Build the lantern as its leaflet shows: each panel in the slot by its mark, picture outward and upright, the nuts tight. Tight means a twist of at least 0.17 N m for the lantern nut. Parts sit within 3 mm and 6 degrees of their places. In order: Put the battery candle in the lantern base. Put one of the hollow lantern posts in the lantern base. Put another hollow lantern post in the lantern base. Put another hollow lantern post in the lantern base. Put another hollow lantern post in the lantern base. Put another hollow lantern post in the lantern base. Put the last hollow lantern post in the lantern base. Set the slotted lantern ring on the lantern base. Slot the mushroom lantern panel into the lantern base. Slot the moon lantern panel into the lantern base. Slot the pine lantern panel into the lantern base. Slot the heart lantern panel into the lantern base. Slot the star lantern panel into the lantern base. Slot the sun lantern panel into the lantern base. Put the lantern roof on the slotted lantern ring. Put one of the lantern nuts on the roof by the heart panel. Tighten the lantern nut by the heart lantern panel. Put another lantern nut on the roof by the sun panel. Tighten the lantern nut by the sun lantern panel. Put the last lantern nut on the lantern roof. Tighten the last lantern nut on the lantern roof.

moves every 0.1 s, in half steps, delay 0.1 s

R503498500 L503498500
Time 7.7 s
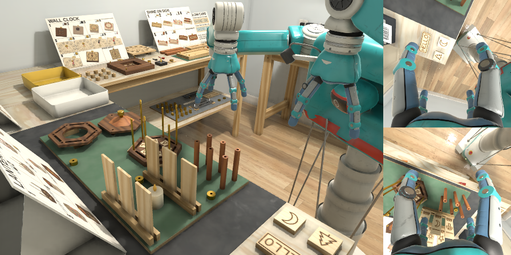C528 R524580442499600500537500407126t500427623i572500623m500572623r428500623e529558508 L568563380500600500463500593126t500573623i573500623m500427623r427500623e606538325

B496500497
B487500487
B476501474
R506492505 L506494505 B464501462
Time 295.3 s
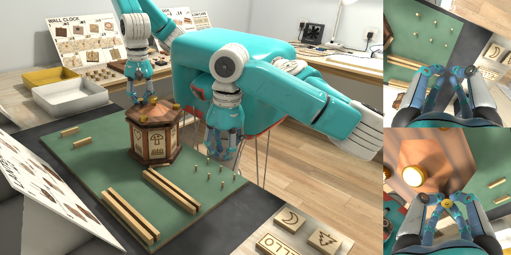C528 R464590455500600500418500557017t500485623i515500623m500515623r485500623e441511519 L522596395500600500594500534017t500515623i515500623m500485623r485500623e586569376

R501496502500484500500t500499500i501500500m500501500r499500500
R501496502500468500500t500498500i502500500m500502500r498500500
R501496502500448500500t500497500i503500500m500503500r497500500
R501496502500420500500i503500500e479520498
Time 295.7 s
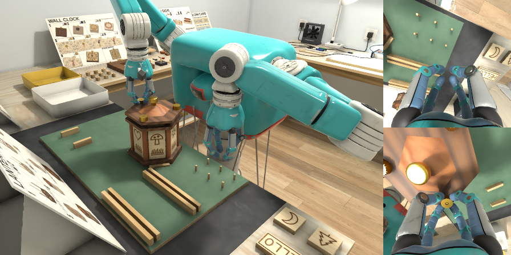C528 R464590455500600500409500541021t500483623i517500623m500517623r483500623e438513518 L521596395500600500594500534017t500515623i515500623m500485623r485500623e586569376

R501496502500396500500m500503500r497500500
R501496502500384500500t500499500
R501498502500382500500i501500500e472532495
R500498500500382500500
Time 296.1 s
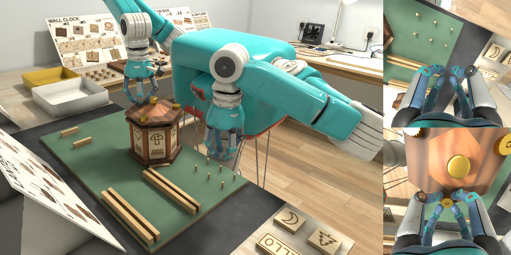C528 R464589455499600500406500466026t500481623i519500623m500519623r480500623e432519518 L521596395500600500594500534017t500515623i515500623m500485623r485500623e586569376

R501496502500382500500e477530495
R501496502499382498500
R501496502499382498500e481530494
R501496502500382500500
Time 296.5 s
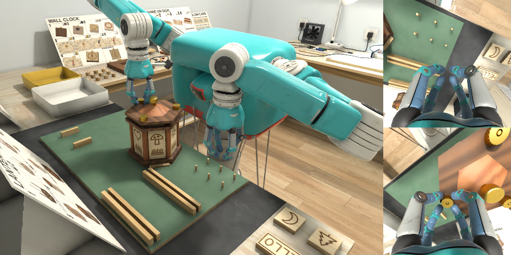C528 R464590456500600499466499406026t500480623i520500623m500520623r480500623e427526517 L521596395500600500594500534017t500515623i515500623m500485623r485500623e586569376

R503496500500382500500e485528493
R503498500500382500500
R500496500500380500500
R501496502500382500500e488526494
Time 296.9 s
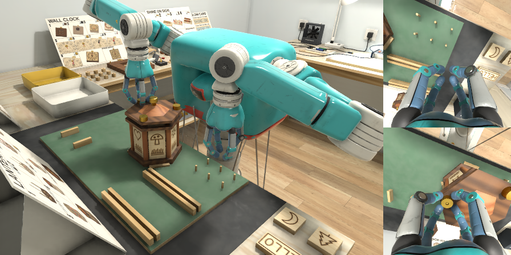C528 R464590455500600499551499414026t500480623i520500623m500520623r480500623e423533515 L522596395500600500594500534017t500515623i515500623m500485623r485500623e586569376

R501498502500382500500
R503496500500382500500
R501496502500382500500e493524493
R501496502500382500500
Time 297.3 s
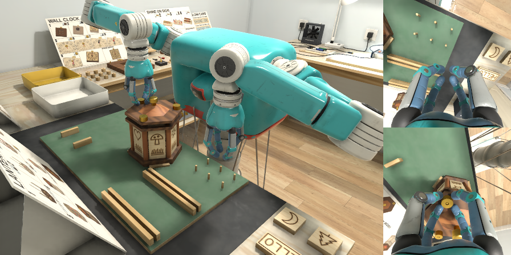C528 R464589455500600499599500485026t500480623i520500623m500520623r480500623e421539514 L521596395500600500594500534017t500515623i515500623m500485623r485500623e586569376

R501496502500382500500
R503498500500382500500e494526492
R501498502500380500500
R501496502500380500500e495520496
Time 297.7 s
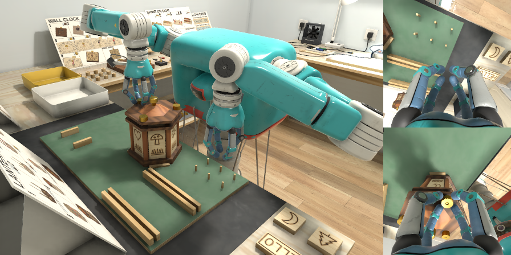C528 R464590455500600500575500567026t500480623i520500623m500520623r480500623e420544512 L521596395500600500594500534017t500515623i515500623m500485623r485500623e586569376

R501496502499382498500
R503496500499382498500
R501498502500390500500e498518494
R501496502500430500500
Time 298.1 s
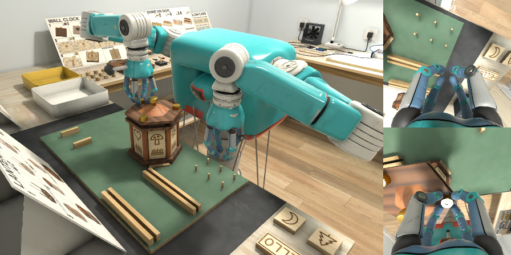C528 R464590455501600500497500600026t500480623i520500623m500520623r480500623e419549511 L521596395500600500594500534017t500515623i515500623m500485623r485500623e586569376

hold
R501496502500496500500
hold
Rt500504500i496500500m500496500r504500500
